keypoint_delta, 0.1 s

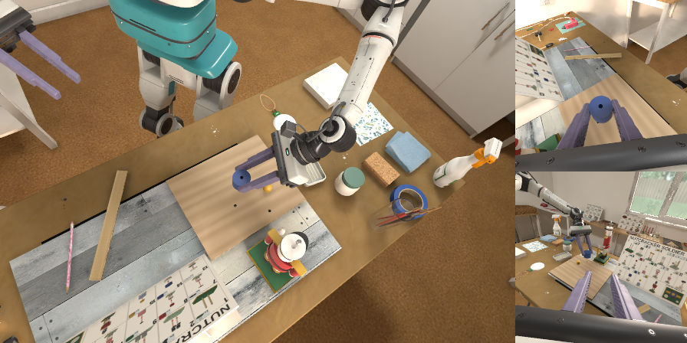R -337 464 392, 80 40 -45, -49 0 -87, 40. L 34 637 280, -70 71 -10, -14 0 99, 45. Base. Camera 801, 10 90 43, 99 -11 0

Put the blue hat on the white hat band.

R500500500 L514445473500500482502500502 B500500500
